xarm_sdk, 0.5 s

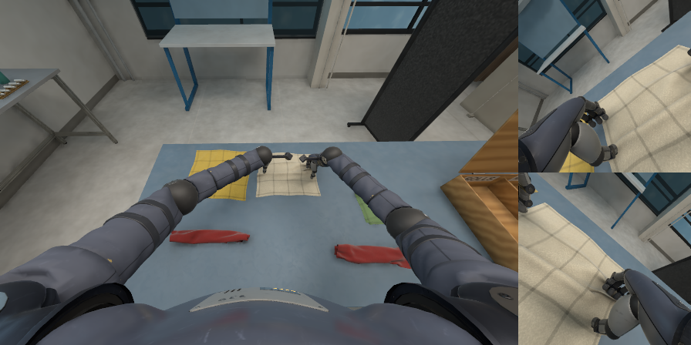R 628 -256 18, -13 0 -99, 99 3 -13, 53, tips 15 15 124, 21 85 124, 4 80 125, -13 79 122, -27 80 109. L 643 -25 45, 0 0 -100, -100 -2 0, 47, tips 15 -16 124, 21 -78 126, 4 -78 126, -13 -79 122, -27 -79 109. Base. Head 0 54. Camera 122 0 715, 58 0 -81, 0 -100 0
right.set_servo_cartesian([628.3, -256.4, 18.3, -172.7, -0.1, 91.6])
right.set_gripper_position(468)
right.move_thumb(14.9, 15.0, 124.3)
right.move_index(20.7, 85.2, 124.2)
right.move_middle(4.1, 80.5, 124.7)
right.move_ring(-12.7, 78.9, 121.7)
right.move_little(-27.1, 80.5, 109.2)
left.set_servo_cartesian([642.8, -24.8, 44.9, 180.0, -0.1, -88.6])
left.set_gripper_position(418)
left.move_thumb(14.8, -16.0, 124.5)
left.move_index(21.3, -78.1, 125.8)
left.move_middle(4.1, -78.4, 125.8)
left.move_ring(-12.6, -78.7, 121.8)
left.move_little(-27.1, -79.1, 109.1)
base.move(0.0, 0.0, 0.0)
head.move(0.0, 54.3)

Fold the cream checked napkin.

right.set_servo_cartesian([633.8, -256.2, 15.0, -176.3, 0.0, 91.5])
right.set_gripper_position(340)
right.move_thumb(14.9, 23.0, 124.4)
right.move_index(20.7, 72.7, 125.1)
right.move_middle(4.1, 74.3, 125.1)
right.move_ring(-12.7, 70.9, 121.7)
right.move_little(-27.2, 75.9, 109.0)
left.set_servo_cartesian([643.0, -25.2, 44.4, 179.9, 0.0, -88.6])
left.set_gripper_position(451)
left.move_thumb(14.8, -13.8, 124.4)
left.move_index(21.3, -79.8, 125.8)
left.move_middle(4.1, -80.1, 125.7)
left.move_ring(-12.6, -80.6, 121.8)
left.move_little(-27.6, -82.0, 109.2)
base.move(0.1, 0.0, 0.0)
head.move(-0.1, 54.3)
